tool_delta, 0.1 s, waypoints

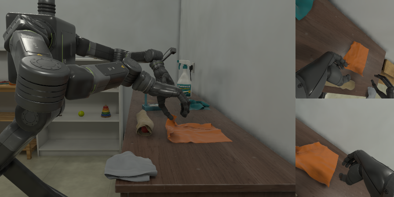R 101 201 793, 35 93 9, 93 -35 8, 27, tips 15 26 124, 21 67 125, 4 68 125, -13 68 122, -27 70 109. L 93 155 1059, -6 36 -93, -58 -77 -26, 26, tips 15 -26 124, 21 -67 125, 4 -67 125, -13 -67 122, -27 -70 109. Base. Camera 1108, 0 18 98, 100 -1 0

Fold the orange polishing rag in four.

R500511493507500500501t500499500i500501500m500500500r500500500l500500500 L511498502513477521501t500501500i500499500m500500500r500499500l499501501 B500500500
